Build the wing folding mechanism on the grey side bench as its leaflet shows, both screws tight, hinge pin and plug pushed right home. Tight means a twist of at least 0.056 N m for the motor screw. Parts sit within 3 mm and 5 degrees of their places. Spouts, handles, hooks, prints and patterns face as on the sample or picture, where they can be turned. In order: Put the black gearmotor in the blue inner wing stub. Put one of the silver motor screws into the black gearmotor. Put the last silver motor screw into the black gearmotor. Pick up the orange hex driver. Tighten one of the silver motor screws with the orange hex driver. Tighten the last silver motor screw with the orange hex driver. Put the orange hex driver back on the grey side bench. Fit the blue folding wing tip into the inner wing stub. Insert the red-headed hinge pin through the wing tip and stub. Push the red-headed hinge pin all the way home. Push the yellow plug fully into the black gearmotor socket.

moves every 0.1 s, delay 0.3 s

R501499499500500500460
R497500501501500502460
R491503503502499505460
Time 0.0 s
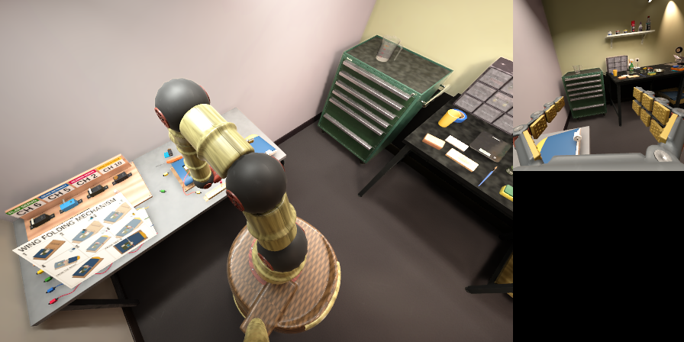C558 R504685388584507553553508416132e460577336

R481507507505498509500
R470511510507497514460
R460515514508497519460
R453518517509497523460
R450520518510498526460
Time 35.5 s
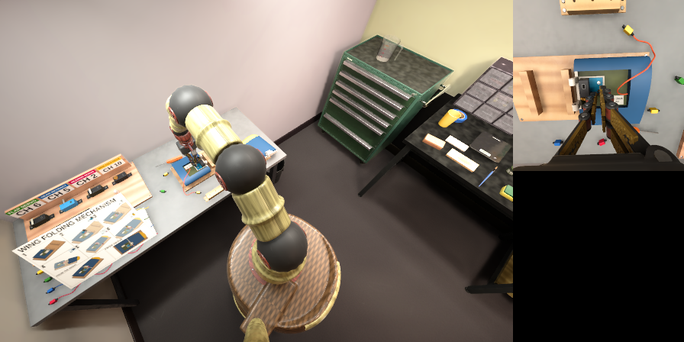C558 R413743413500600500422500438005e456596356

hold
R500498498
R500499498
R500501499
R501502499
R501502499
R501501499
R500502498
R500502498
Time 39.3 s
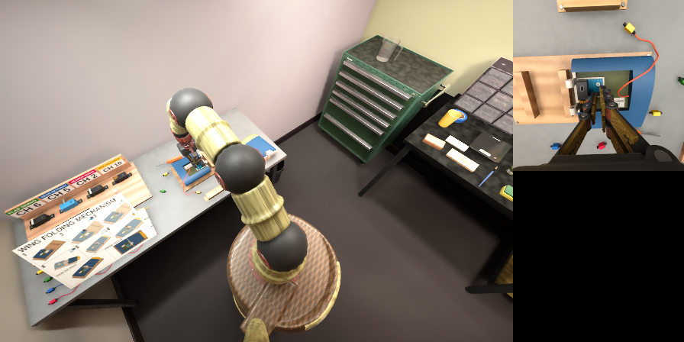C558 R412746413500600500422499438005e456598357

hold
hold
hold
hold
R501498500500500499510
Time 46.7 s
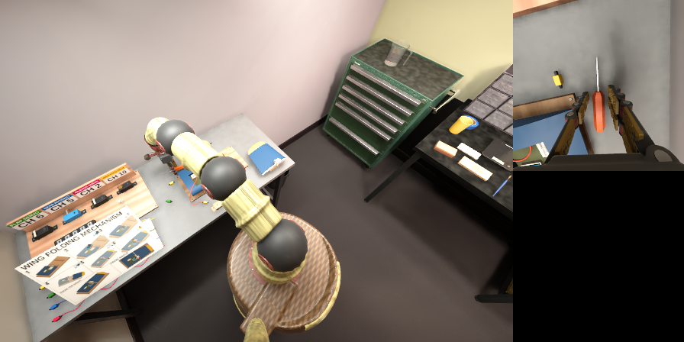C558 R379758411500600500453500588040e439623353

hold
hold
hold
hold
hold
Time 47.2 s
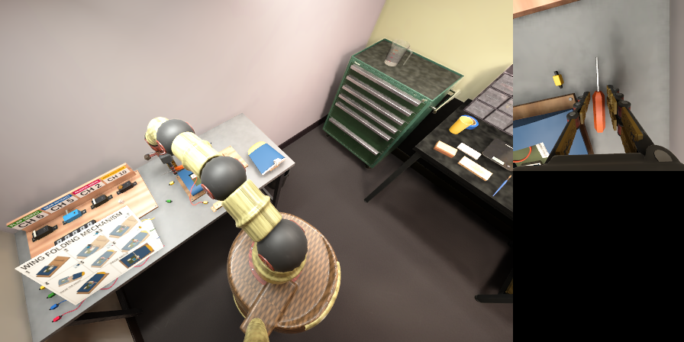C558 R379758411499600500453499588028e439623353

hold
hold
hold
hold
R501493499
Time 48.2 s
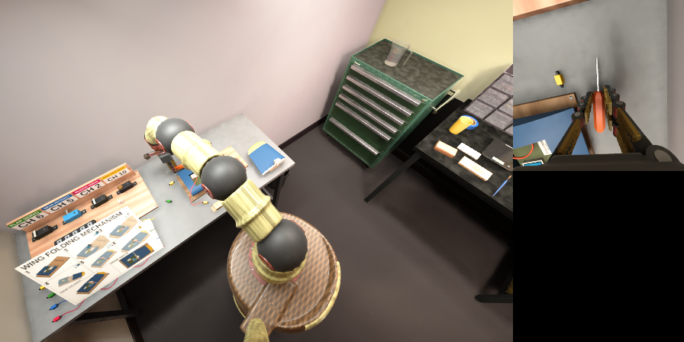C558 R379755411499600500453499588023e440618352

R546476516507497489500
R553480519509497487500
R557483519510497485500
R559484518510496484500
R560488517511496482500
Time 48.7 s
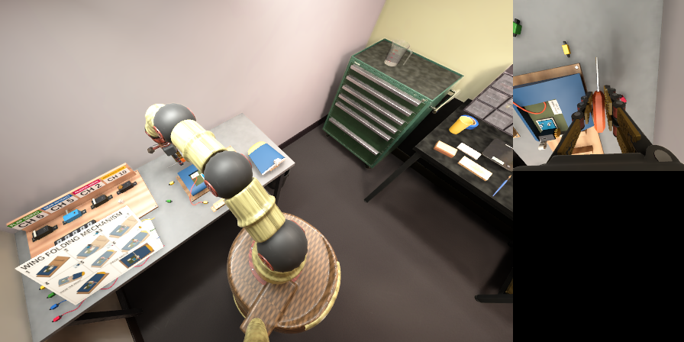C558 R397741418512599511449497586023e446603352

R560491515512496481500
R558495513512496481500
R554499511511496482500
R543506507509497484500
R531511504508498487500
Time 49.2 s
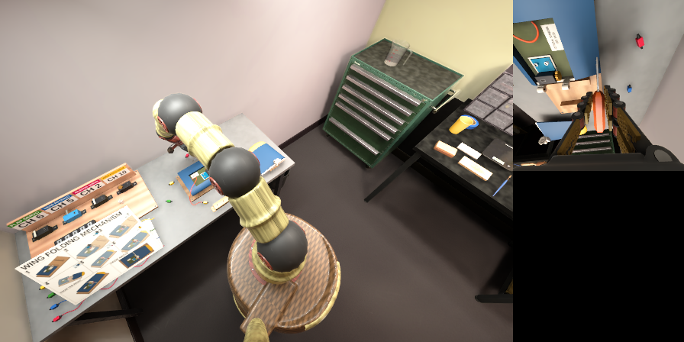C558 R428735427538587531442497581023e451599351

R518513500505498491500
R508513498503499495500
R502510498
R501507497
hold
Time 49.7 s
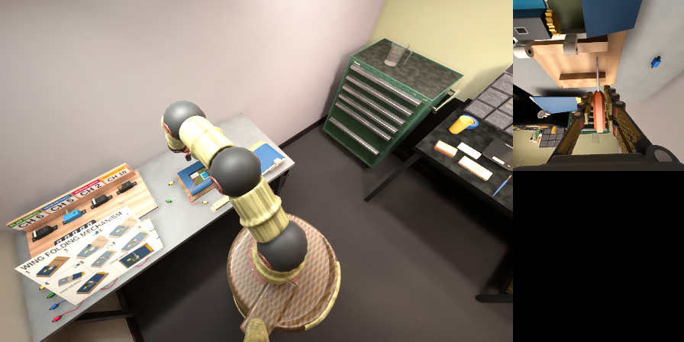C558 R445740430555572543438500578023e449607352

hold
hold
hold
hold
R500499499
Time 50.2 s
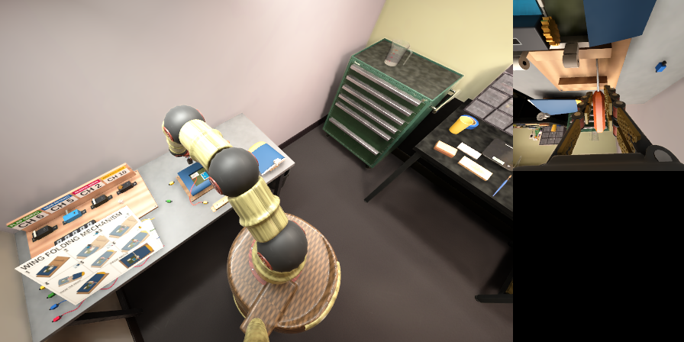C558 R445743430555571544438500578023e449609353

R499499498
R498498497499500501500
R496496495498500503500
R495493495496500506500
R495492494493500508500
R493490493491500511500
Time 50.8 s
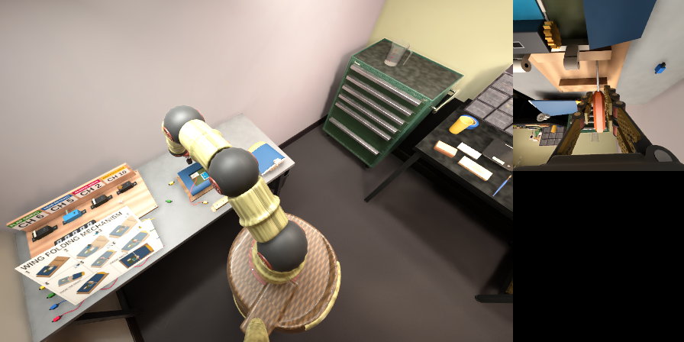C558 R444743429554573543438500578023e449608352

R491489492489500514500
R490489491489500515500
R491490491488500515505
R491490492488500515500
R491491492488500515500
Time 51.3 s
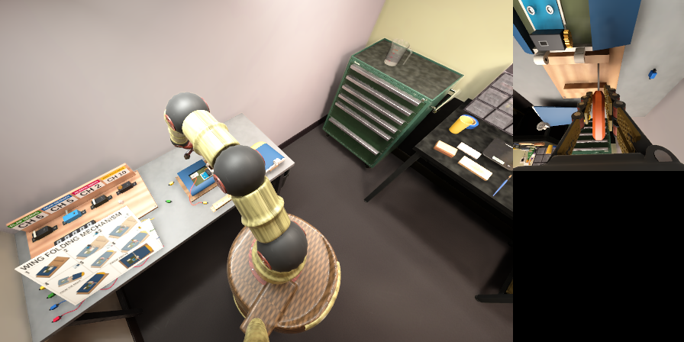C558 R440739426538588530438500578023e455596353

R491492492489500515500
R492493492489501515500
R493494493490501513500
R494495494491500511500
R496496495494500508500
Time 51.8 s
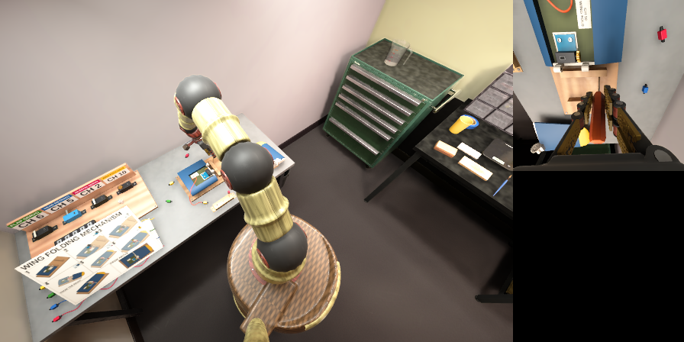C558 R436736422513599510438500578024e465588357

R497497496496500506500
hold
R501498498499500501490
R504498500
R506498502
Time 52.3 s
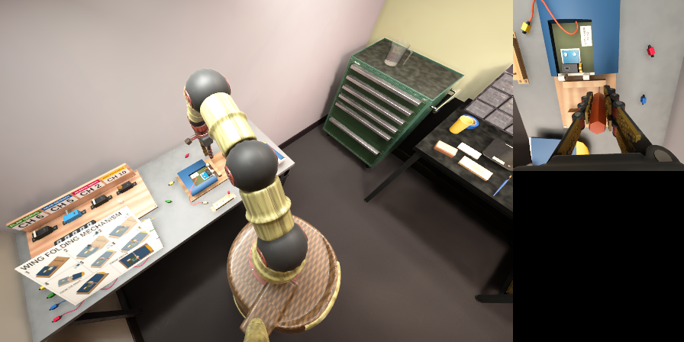C558 R433735421500600500438500578022e469587359

R505498502
hold
hold
hold
hold
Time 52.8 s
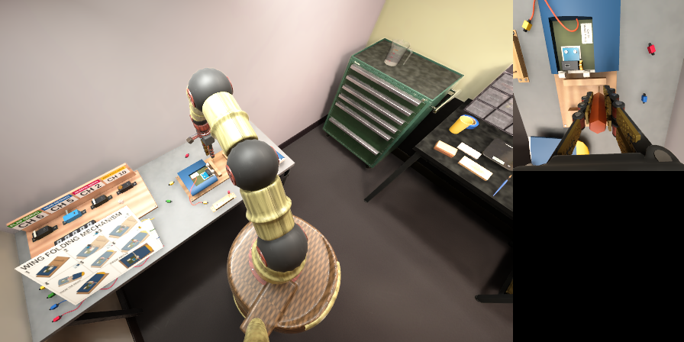C558 R435735422499600500438500578021e470587360

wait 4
R500498498
hold
hold
hold
R502496499500495500500
R503494499500490500500
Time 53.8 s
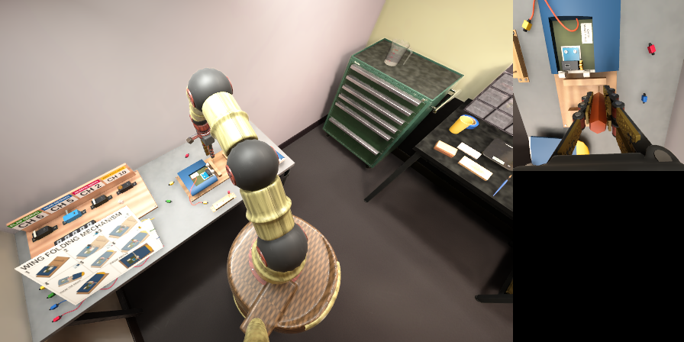C558 R435735422499600500438500578021e470587360

R506492499500481500500
R508490499500472500500
R509487499500462500500
R509485499500455500500
R508487497500458500500
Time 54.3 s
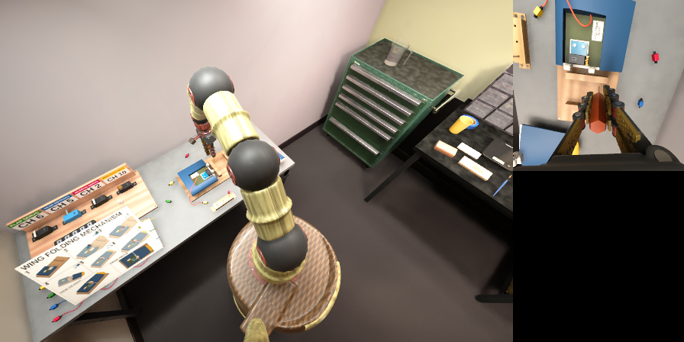C558 R437732422499600499419500558021e472585359

R505489497500465500500
R504490497500468500500
R504491496500469500500
R503492495500468500500
R503491495500466500500
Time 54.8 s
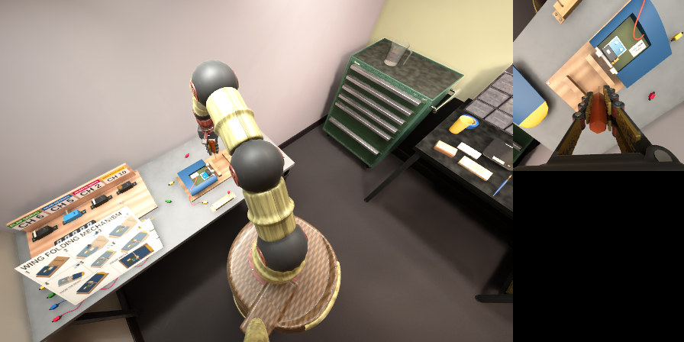C558 R441727421500600499401499488021e474580358

R502491494500465501500
R502491494500466501500
R501492494500466500500
R500492493500466500500
R499493492500466500500
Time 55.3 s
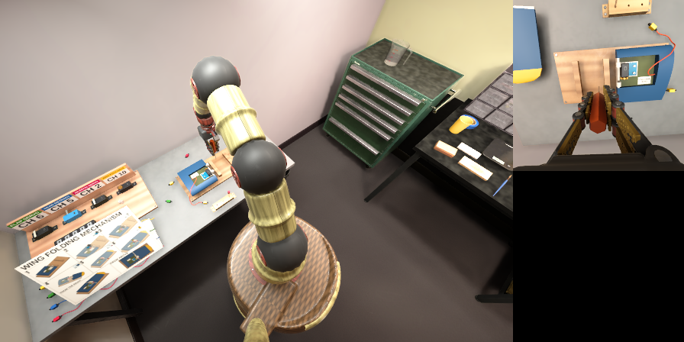C558 R442723419499600499427499432021e476577355

R499493492501466501500
R499494492500467501500
R499494491500469500500
R498495491500470500500
R496494491500469501500
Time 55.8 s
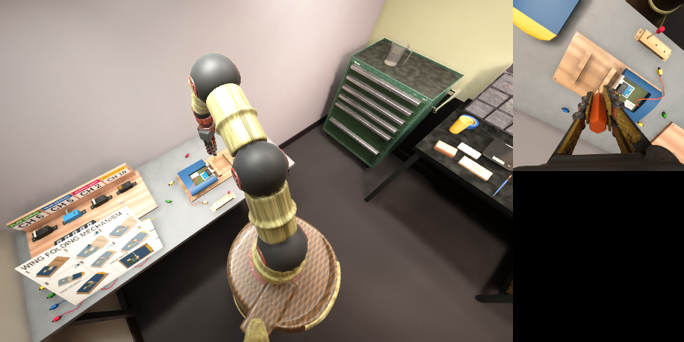C558 R441720416499600499483499401021e476574353

R494494488500462501500
R493494485500454501500
R492495484500453501500
R491495484500456501500
R491496485500459501500
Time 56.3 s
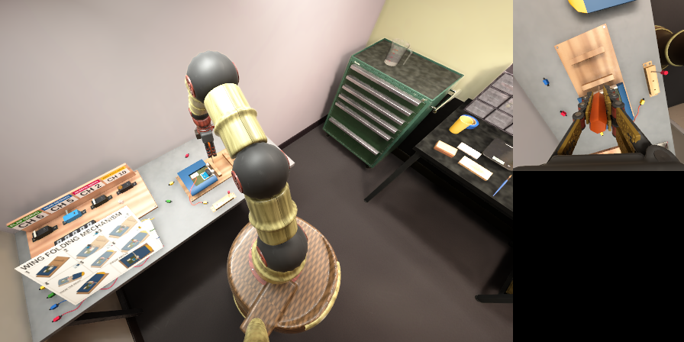C558 R439718410499600498550499414021e475571349

R491497485500461501500
R490498484500463501500
R490498484500465501500
R490498485500467501500
R490498486500469501500
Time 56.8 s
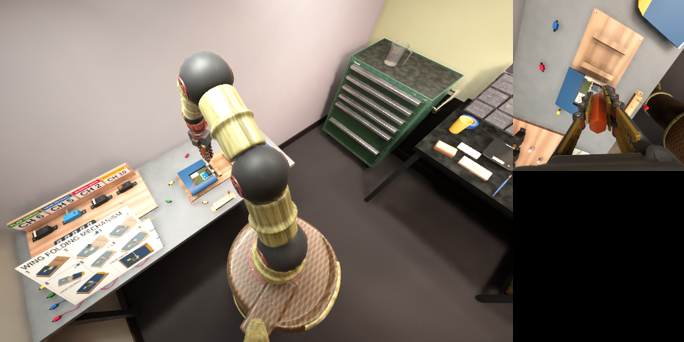C558 R434717403500600498596500474021e472569345

R490500486500473501500
R491502488500478501500
R494506490500483501500
R496509493500489501500
R498511496500494501500
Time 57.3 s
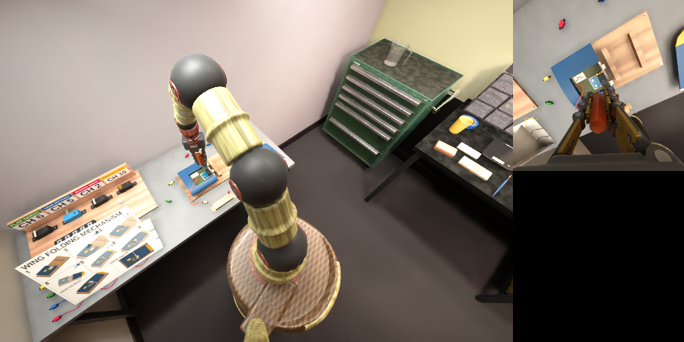C558 R428718396500600498596501528021e469569342

R500511498
R501508499
R501504500
hold
hold
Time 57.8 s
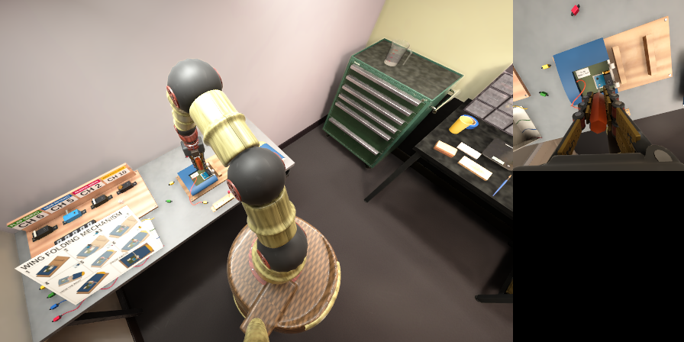C558 R427724394499600497592502538021e467572344

hold
hold
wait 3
R500499499501504499500
R500501499501509499500
R501501499500512500500
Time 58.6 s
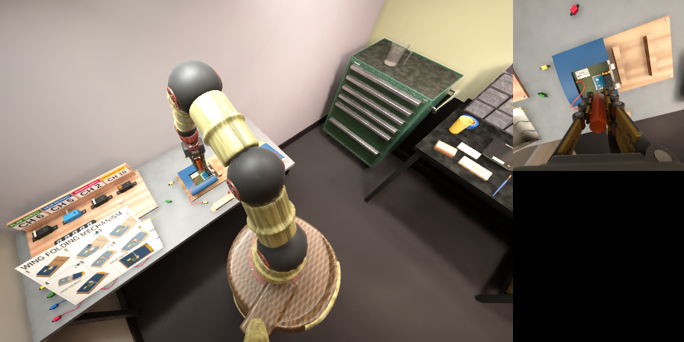C558 R427725395499600497592502538021e467573344

R501501499500517500500
R502500499500532500500
R503500499500547500500
R503500498500554500500
R503500497500556500500
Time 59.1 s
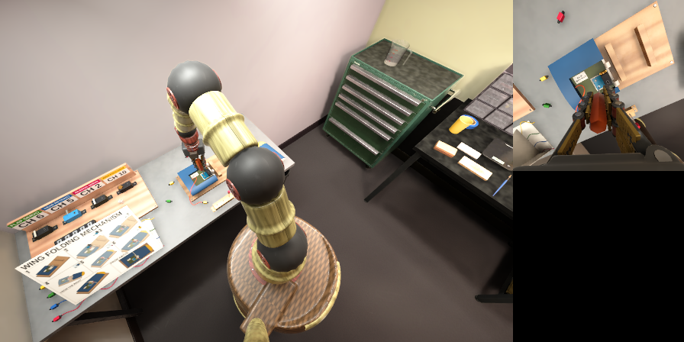C558 R427726395499600498600501505021e466573344

R503500497500556500500
R502500497500556501500
R502499497500556501500
R501499497500556501500
R500499497500556501500
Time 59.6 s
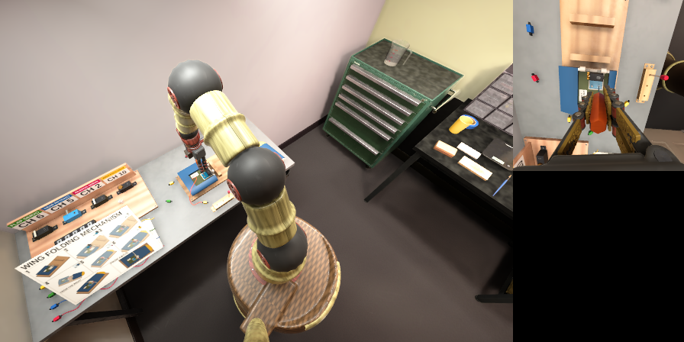C558 R428726394498600500555501416021e467572343

R500499497500556500500
R500499497500556501500
R500499496500556501500
R499499496501556501500
R499499497500556500500
